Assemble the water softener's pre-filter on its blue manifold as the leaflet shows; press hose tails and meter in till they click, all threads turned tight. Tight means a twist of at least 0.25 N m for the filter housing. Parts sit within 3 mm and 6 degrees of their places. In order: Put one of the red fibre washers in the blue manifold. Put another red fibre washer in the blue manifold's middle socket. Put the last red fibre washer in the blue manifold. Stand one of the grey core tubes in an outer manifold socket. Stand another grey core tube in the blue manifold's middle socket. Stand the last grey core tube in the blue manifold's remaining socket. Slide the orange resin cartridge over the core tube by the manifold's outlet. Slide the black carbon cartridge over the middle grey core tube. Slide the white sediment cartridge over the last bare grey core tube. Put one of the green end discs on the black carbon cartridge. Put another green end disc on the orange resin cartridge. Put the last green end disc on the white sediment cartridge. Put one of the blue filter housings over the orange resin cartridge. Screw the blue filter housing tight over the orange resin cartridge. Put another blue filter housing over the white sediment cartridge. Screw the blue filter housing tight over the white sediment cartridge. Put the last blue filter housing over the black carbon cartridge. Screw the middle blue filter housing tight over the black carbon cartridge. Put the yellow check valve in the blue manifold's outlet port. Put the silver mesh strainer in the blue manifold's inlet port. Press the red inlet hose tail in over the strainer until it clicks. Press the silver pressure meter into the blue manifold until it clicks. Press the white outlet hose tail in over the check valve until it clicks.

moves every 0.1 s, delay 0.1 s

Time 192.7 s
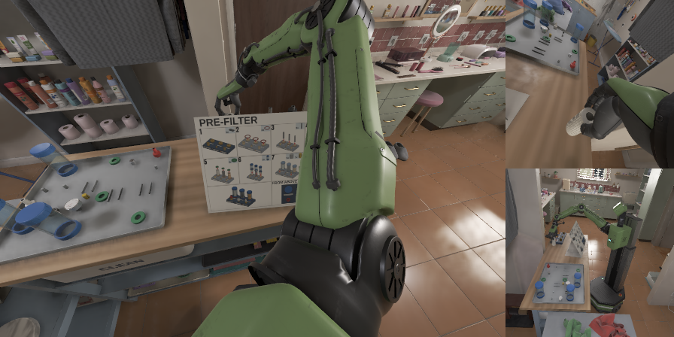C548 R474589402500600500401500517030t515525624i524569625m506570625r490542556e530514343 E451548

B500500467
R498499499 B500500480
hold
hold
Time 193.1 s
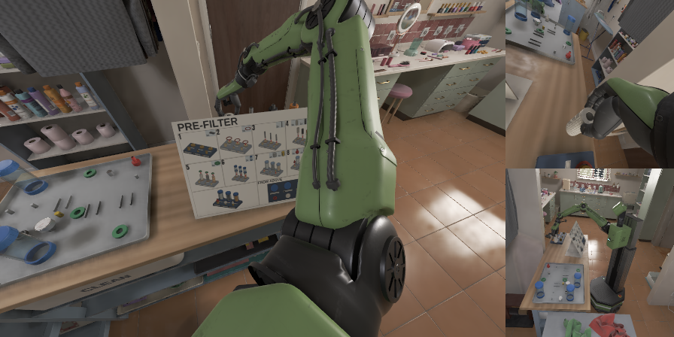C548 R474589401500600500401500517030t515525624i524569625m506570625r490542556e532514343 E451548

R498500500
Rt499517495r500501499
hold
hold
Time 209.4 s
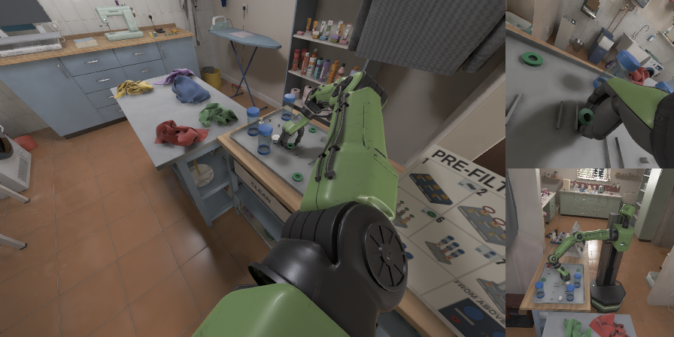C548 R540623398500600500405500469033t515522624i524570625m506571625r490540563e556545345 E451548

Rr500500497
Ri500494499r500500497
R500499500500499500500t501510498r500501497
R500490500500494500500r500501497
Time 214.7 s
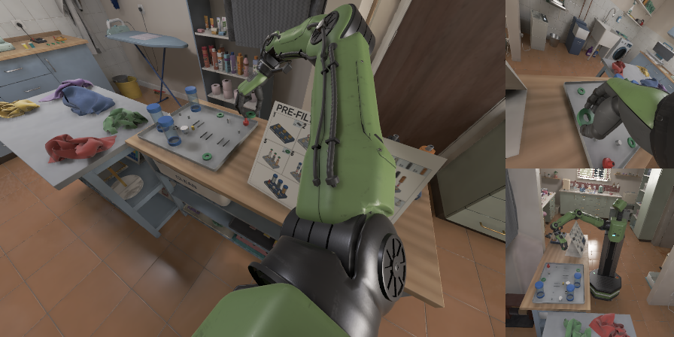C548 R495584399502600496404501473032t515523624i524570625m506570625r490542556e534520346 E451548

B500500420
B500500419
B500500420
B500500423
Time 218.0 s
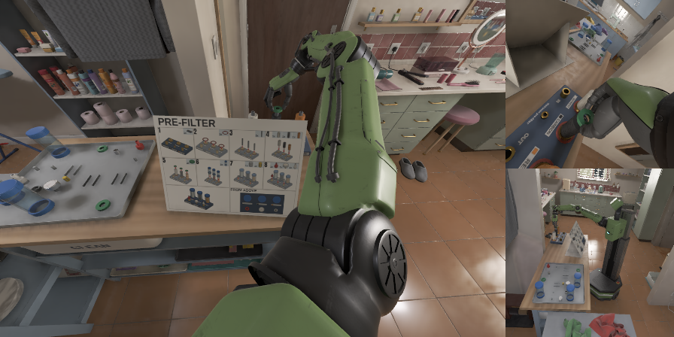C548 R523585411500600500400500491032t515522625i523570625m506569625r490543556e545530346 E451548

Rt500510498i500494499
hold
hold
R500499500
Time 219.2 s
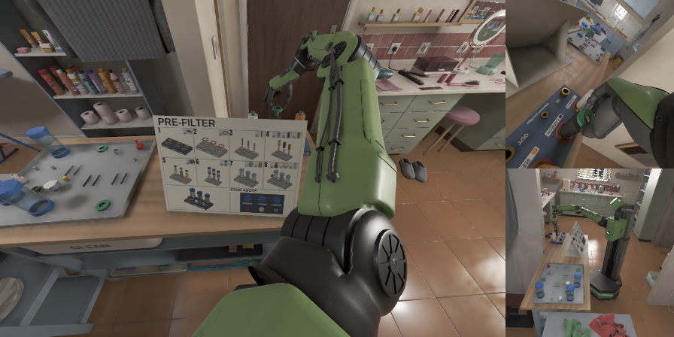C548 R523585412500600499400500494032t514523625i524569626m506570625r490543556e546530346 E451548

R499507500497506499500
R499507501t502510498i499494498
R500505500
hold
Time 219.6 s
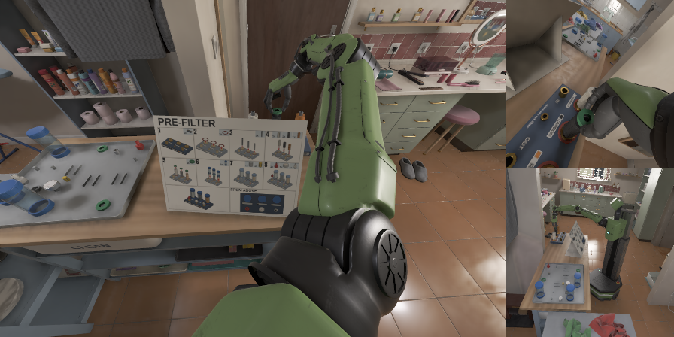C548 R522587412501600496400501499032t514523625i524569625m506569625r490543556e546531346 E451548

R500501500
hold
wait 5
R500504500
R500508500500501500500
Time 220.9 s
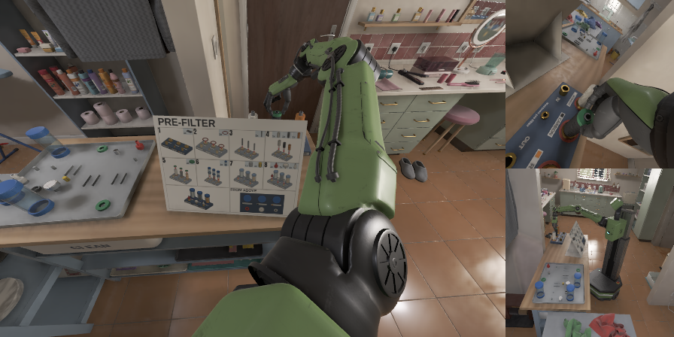C548 R522590412501600496400501500032t514523625i524569625m506569625r490543556e546532346 E451548

Rt501505499i499497499m500498499
Rt500501500i500499500m500499500
Rt500499500i500502500m500502500
Rt500498500i500503500m500503500
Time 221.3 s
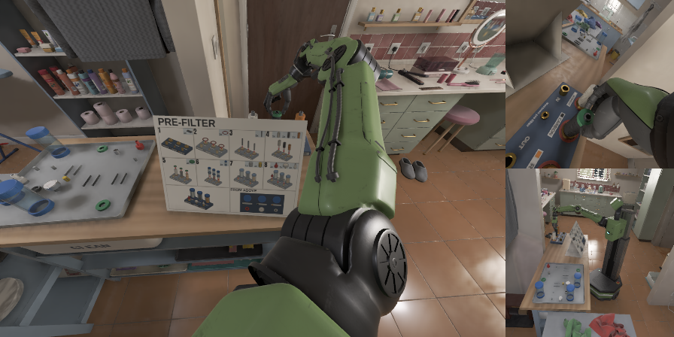C548 R522590412501600496400501500034t514521625i524570625m506570625r490543556e546532346 E451548

Rt500496500i500504500m500504500
Rt500492500i500508500m500508500r500499502
Rr500499505
Rt501496500m500505500r500499506
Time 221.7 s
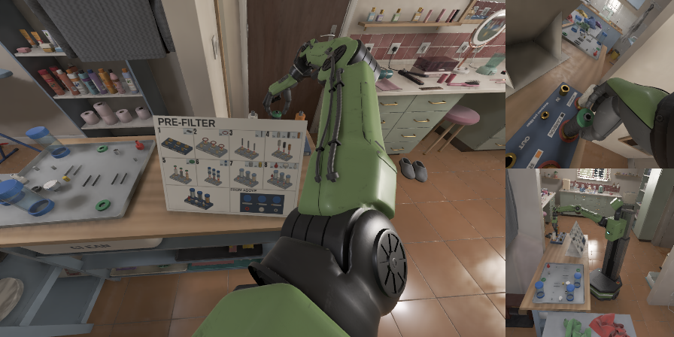C548 R522590412501600496400501500049t514514625i524578625m506578625r490542558e546532346 E451548

Rr500499505
Rr500499505
Rr500498504
Rr500499503
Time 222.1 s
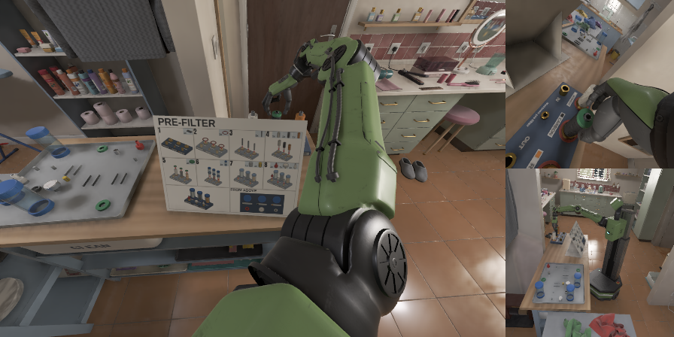C548 R522590412501600496400501500051t515513625i524579625m506580625r490541565e546532346 E451548

hold
hold
R499489499500499501500i500501500m500501500
R496480499500498501500
R489479498
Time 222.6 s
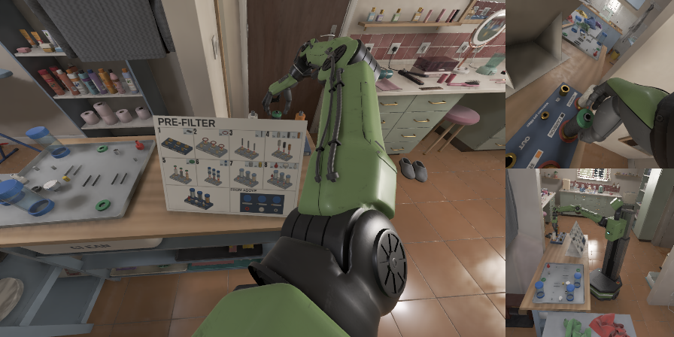C548 R522589412500600496400500500052t515513625i524579625m506580625r490540566e546531346 E451548

R480484497500499501500
R468489494499498502500
R460494490499498502500
R457499487499498501500
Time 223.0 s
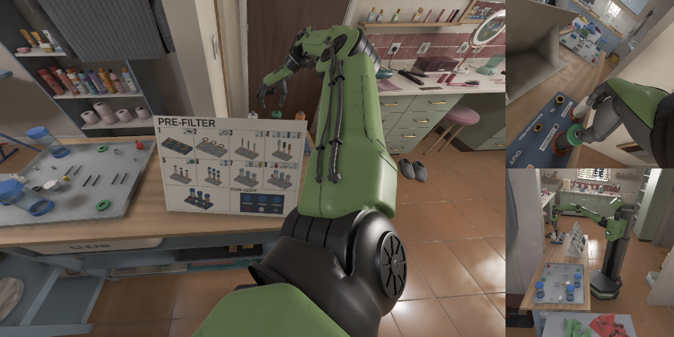C548 R514582410499600496400498497052t515513625i524580625m506581625r490540566e544527346 E451548

R458504485499498501500
R465506485
R474506487499499501500
R486504491
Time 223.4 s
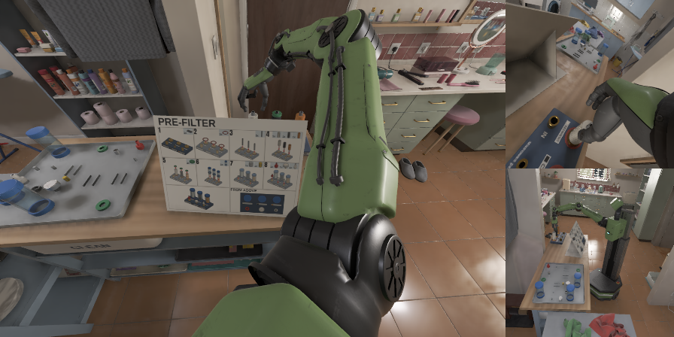C548 R497583405498600494400498495052t515513625i524580625m506581625r490540566e541521345 E451548

hold
hold
R501500500500500500500
hold
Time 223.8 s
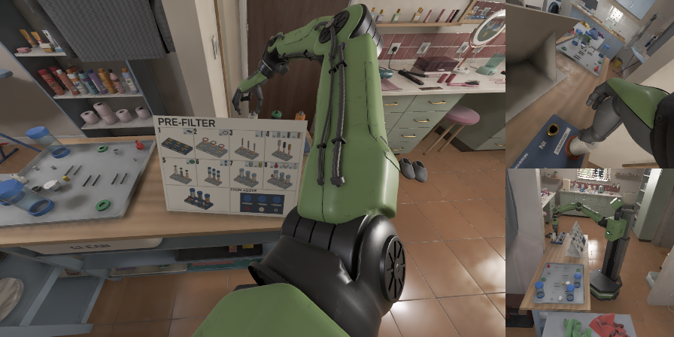C548 R493584402497600494400497494052t515513625i524580625m506581625r490540566e540520344 E451548

B500500506
B500500516
B500500529
R498499499 B500500540
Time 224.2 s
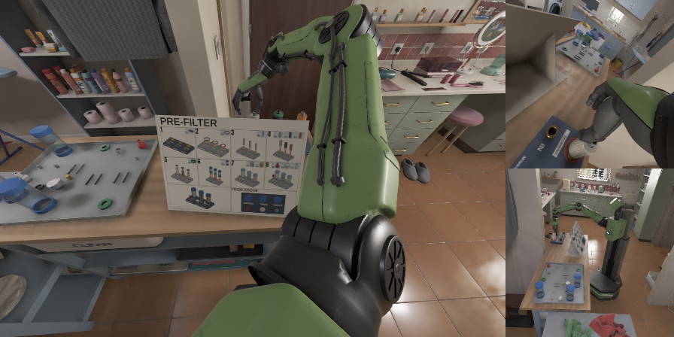C548 R493584403497600494400497494052t515513625i524580625m506581625r490540566e538520345 E451548

R497499499 B500500550
B500500559
B500500566
R499500500 B500500573
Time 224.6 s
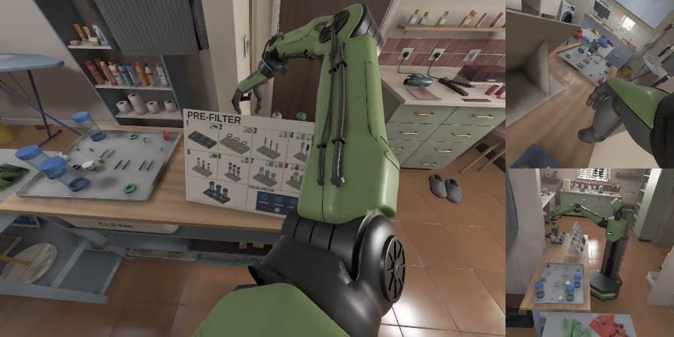C548 R493584402497600494400497494052t515513625i524580625m506581625r490540566e537520345 E451548

B500500577
R499500499 B500500580
B500500580
B500500580
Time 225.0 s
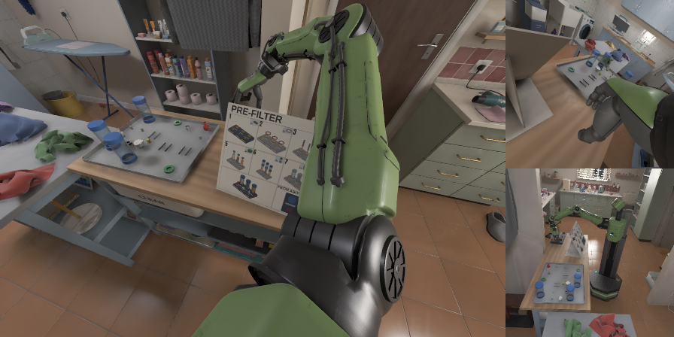C548 R493584402498600494400497494052t515513625i524580625m506581625r490540566e540520344 E451548

B500500577
B500500572
B500500565
B500500557
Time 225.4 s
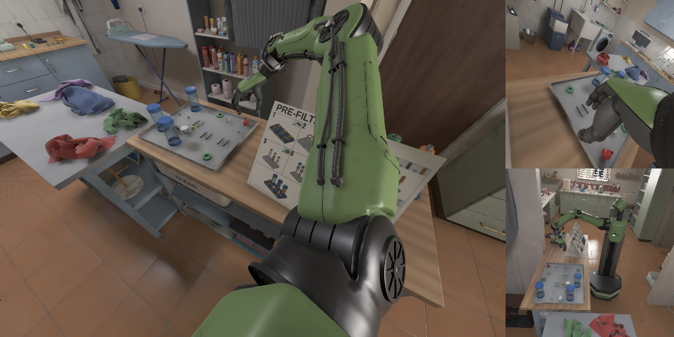C548 R493584402498600493400497494052t515513625i524580625m506581625r490540566e537520345 E451548

B500500549
R501500500 B500500538
B500500527
B500500515
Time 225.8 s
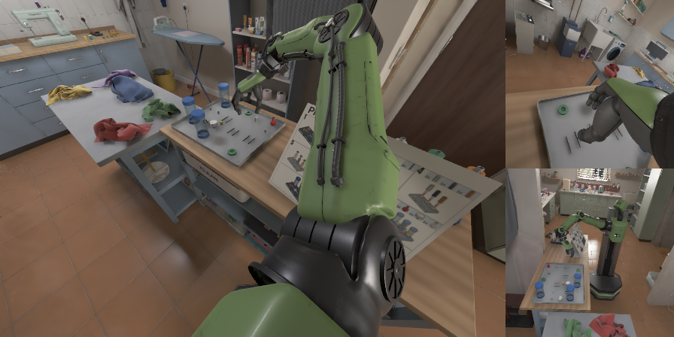C548 R493584402498600494400497494052t515513625i524580625m506581625r490540566e539520344 E451548

R502499500
hold
R501500500
R500500500
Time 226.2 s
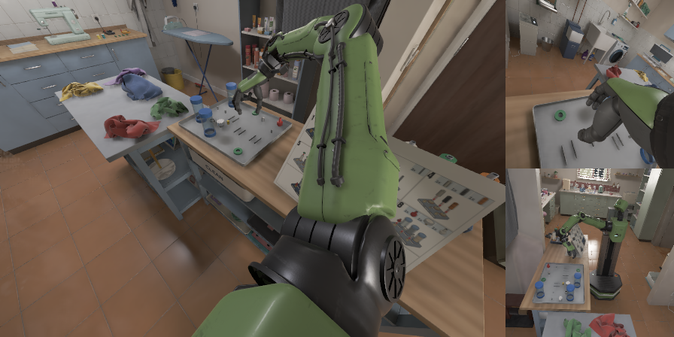C548 R493584402498600494400497494052t515513625i524580625m506581625r490540566e540520344 E451548

hold
hold
R492514495
R484529490501500500500
R479540484502500499500
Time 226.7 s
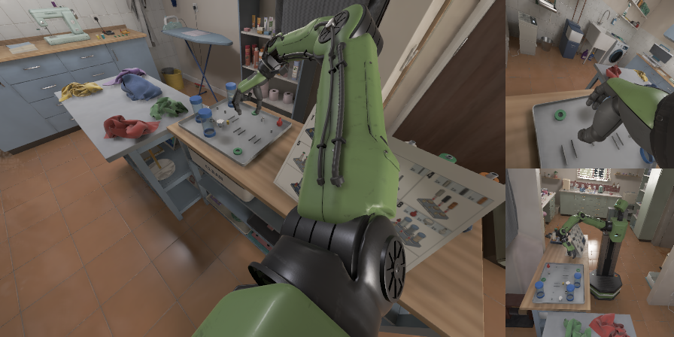C548 R492586402498600494400497494052t515513625i524580625m506581625r490540566e540520344 E451548

R479544480502500499500
R480544476503501499500
R484540477503502500500
R490532483503504500500
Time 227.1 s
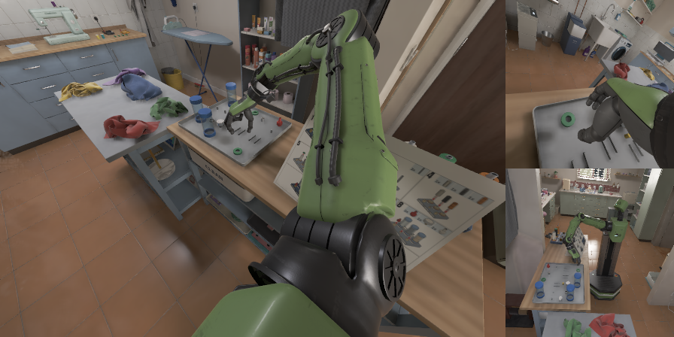C548 R484603394499600497400499495052t515513625i524580625m506581625r490540566e540522345 E451548

R496524491502506500500
R499514497501505500500
R499506499
hold
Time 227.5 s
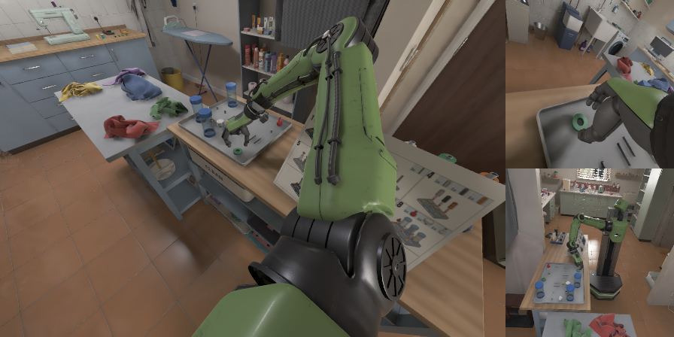C548 R481614389500600500400500502052t515513625i524580625m506581625r490540566e541524346 E451548

R500500499500500500500
hold
hold
hold
hold
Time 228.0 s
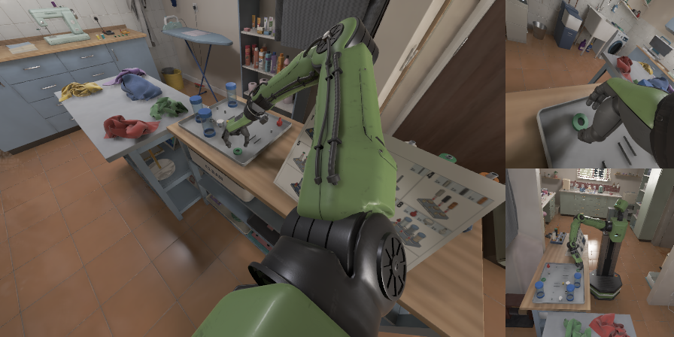C548 R481615389500600500400500502052t515513625i524580625m506581625r490540566e541524346 E451548

hold
R499508501500507500500
R499517501500514500500
R500520500500516500500
R500517500500514500500
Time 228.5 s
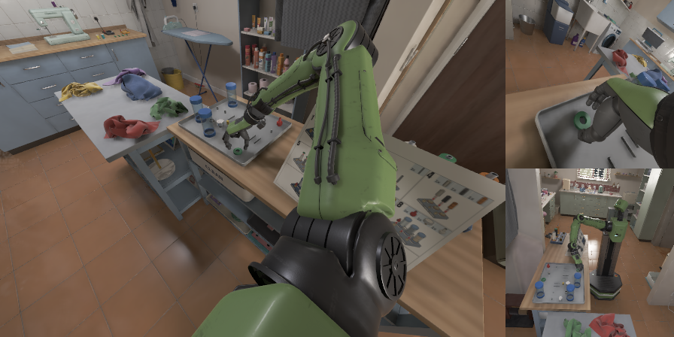C548 R481619389500600500401500515052t515513625i524580625m506581625r490540566e541525346 E451548

R499510500500509500500
hold
hold
R500500499
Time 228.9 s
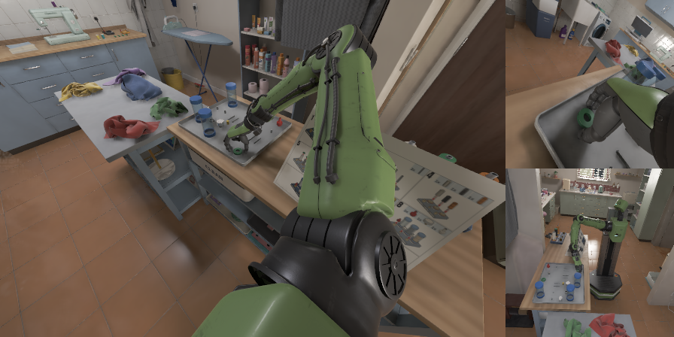C548 R481623389500600500403500525052t515513625i524580625m506581625r490540566e542526346 E451548

Rt500504499i500496500m500496500
Rt500512499i500488500m500488500
R500500500t500512500m500488500
Rt500510500i500490500m500490500
Rt500501500i500501500m500500499
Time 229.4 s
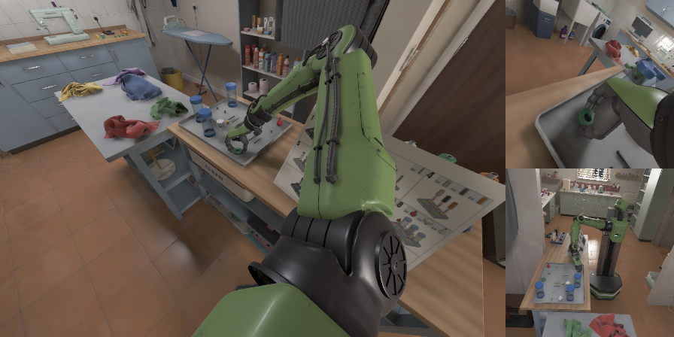C548 R481623389500600500403500525033t515522625i524570625m506570626r490540566e542526346 E451548

Rt501506498i499499499m500499498r500500498
Rt501508498i499498499m500498498r500500497
Rr500500497
Rt500508498i500495499m500495499r500500497
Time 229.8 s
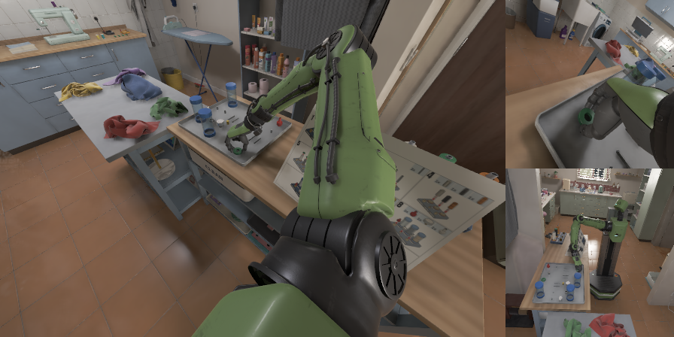C548 R481623389500600500403500525033t515523624i523571625m506571625r490540564e542526346 E451548

Rr500500497
Rr500500497
Rt500508499r500500497
hold
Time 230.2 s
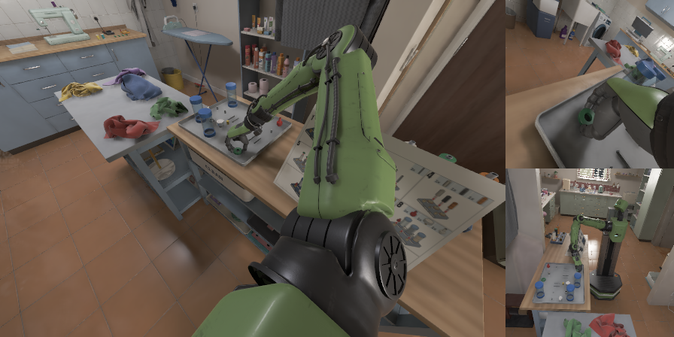C548 R481623389500600500403500525032t515523624i524570625m506571625r490540559e542526346 E451548

Rr500501497
hold
hold
R499492500500493500500r500501499
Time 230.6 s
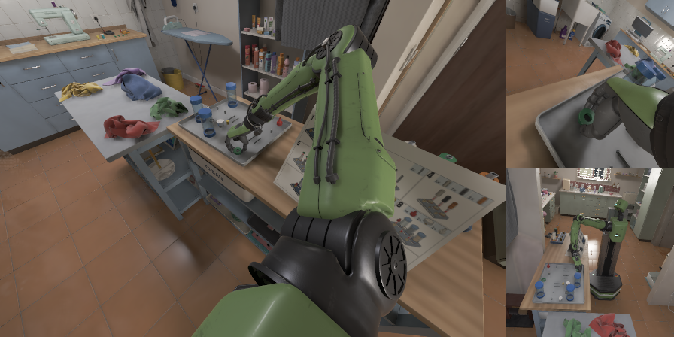C548 R481623389500600500403500525032t515523624i524570625m506571625r490541557e542526346 E451548

R499483501500487500500
R500475506499487500500
R503471511498491501500
R506465517498494501500
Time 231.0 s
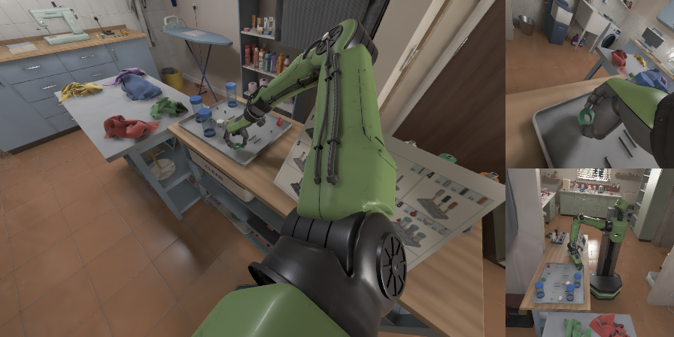C548 R481613392499600499400500509032t515523624i524570625m506571625r490542556e541524346 E451548

R508459522499495501500
R510454524500496501500
R512453522500496500500
R513452519500497500500
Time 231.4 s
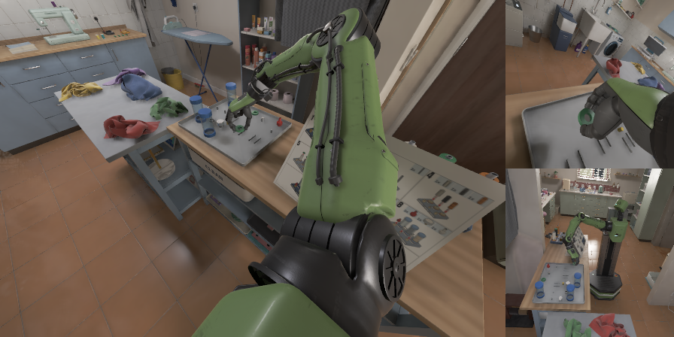C548 R486595401498600498400498503032t515523624i524570625m506571625r490542556e539520345 E451548

R514454517501497500500
R513461512
R510470508501499500500
R505484504
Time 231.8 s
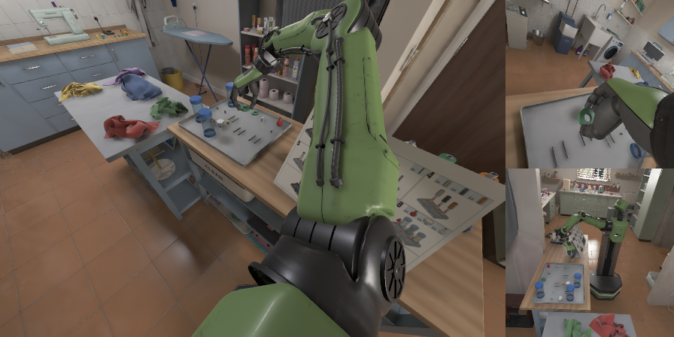C548 R490579406498600499400498500032t515523624i524570625m506571625r490542556e538518344 E451548

hold
R500500500500500499500
hold
hold
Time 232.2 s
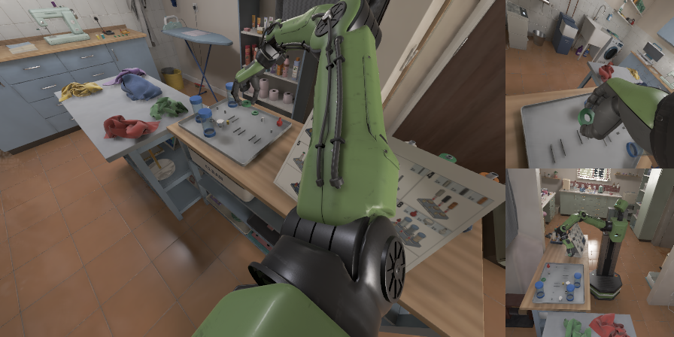C548 R491577407498600499400498499032t515523624i524570625m506571625r490542556e538517344 E451548

Rt502509498r500501500
B500500495
B500500486
B500500474
R502500500 B500500463
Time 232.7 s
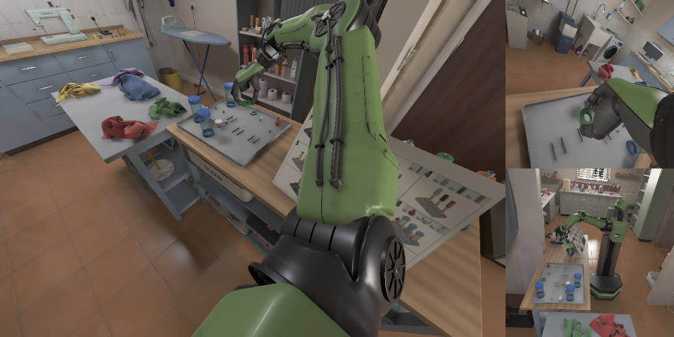C548 R491577407499600499400499499032t516523624i524570625m506570625r490543556e539517343 E451548

B500500454
B500500446
R501499500 B500500438
Rt500508499m500496500 B500500431
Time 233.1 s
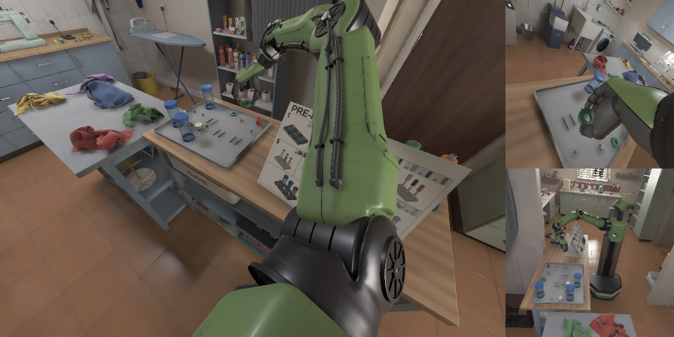C548 R492577407498600499400498499032t516523624i524570625m506570625r490543556e537517344 E451548

B500500426
R501500499 B500500422
B500500419
R500499499500500500500 B500500417
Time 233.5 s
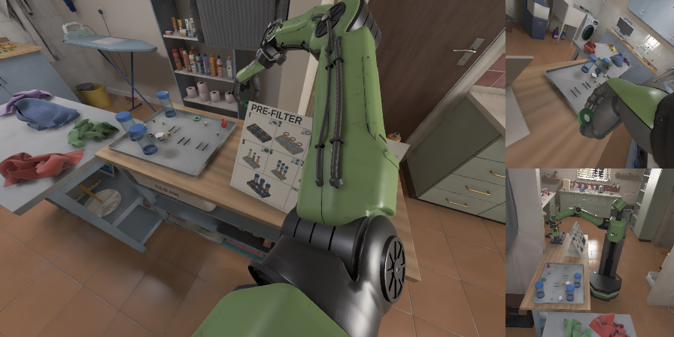C548 R492577407498600499400498499032t516523624i524570625m506570626r490543556e537517344 E451548

B500500418
B500500420
B500500423
B500500427
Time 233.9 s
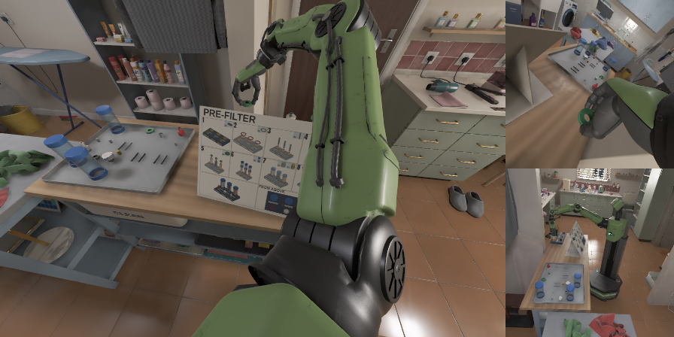C548 R492577407498600499400498499032t516523624i524570625m506570626r490543556e541517343 E451548

B500500433
B500500441
R499500500 B500500449
R498500500t499509498 B500500458
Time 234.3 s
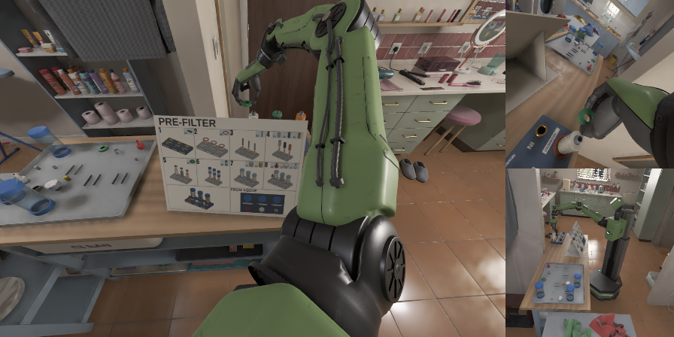C548 R492577407498600499400498499032t516523624i524570625m506570626r490543556e539517343 E451548

B500500467
B500500478
R498500499 B500500489
hold
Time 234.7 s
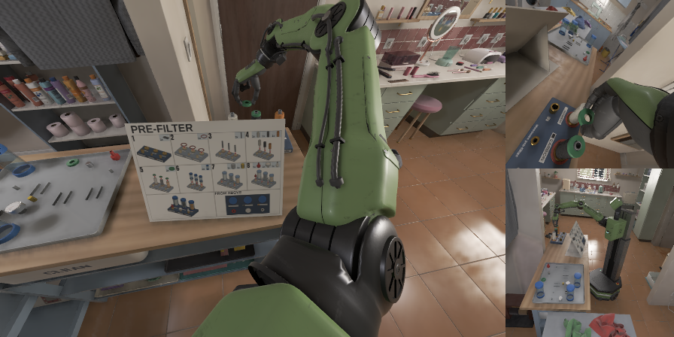C548 R492577407498600499400498499032t514523624i524570625m506571626r490543556e537517344 E451548

hold
hold
hold
R502500501t502509498m500495498
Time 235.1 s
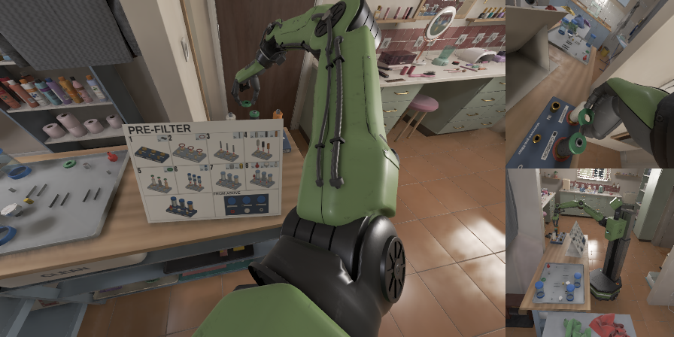C548 R491577407498600499400498499032t514523624i524570625m506571626r490543556e537517344 E451548

R512502504
R524504509500501500500
R535505512500502500500
R542506512500502500500
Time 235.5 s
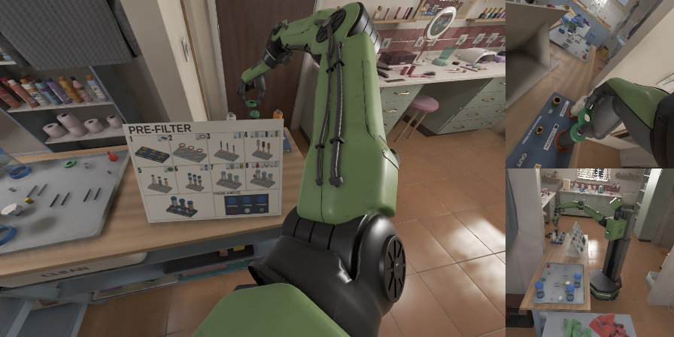C548 R500578410498600499400498501032t515523624i524570625m506570625r490543556e540521345 E451548

R545506511500502499500
R545505509500503499500
R538505506
R529506504501501499500
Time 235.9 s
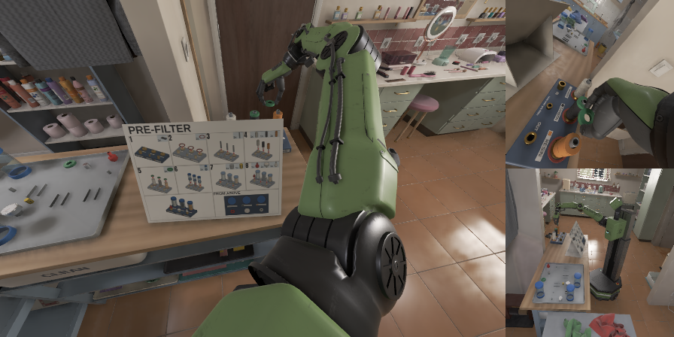C548 R517580414498600499400498504032t516523624i524570625m506570625r490543556e544527346 E451548

R518509502500501498500
R509511501
R503508501
R501503500
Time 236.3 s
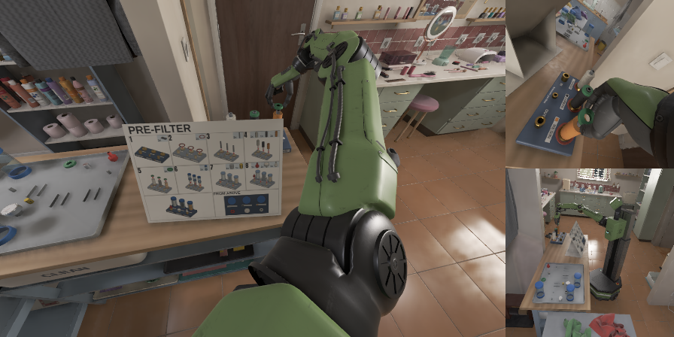C548 R524584415500600500400500505032t516523624i524570625m506570625r490543556e546531346 E451548

R500501500500500500500
R500500500
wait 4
R500499500
R501499500
hold
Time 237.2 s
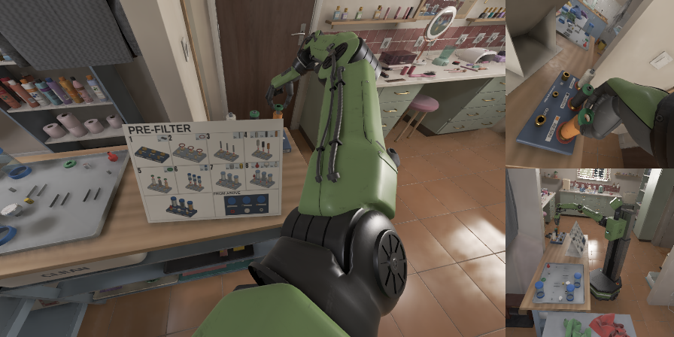C548 R524585415500600500400500505032t516523624i524570625m506570625r490543556e546531346 E451548

R500500500
hold
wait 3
Rt499509498i499496500m500496499
hold
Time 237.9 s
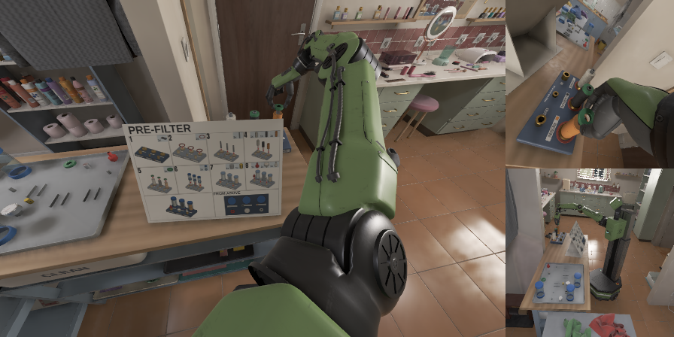C548 R524585415500600500400500505032t515523624i524570625m506570625r490543556e546531346 E451548

hold
R500502499501497499500
R500504499502494498500
R500506499
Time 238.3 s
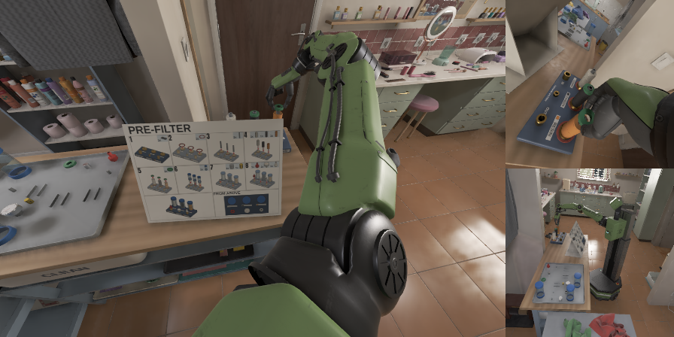C548 R524585415501600501400501502032t514523624i524570626m506571625r490543556e546531346 E451548

R500507500
R500506500500500499500t502509498
hold
hold
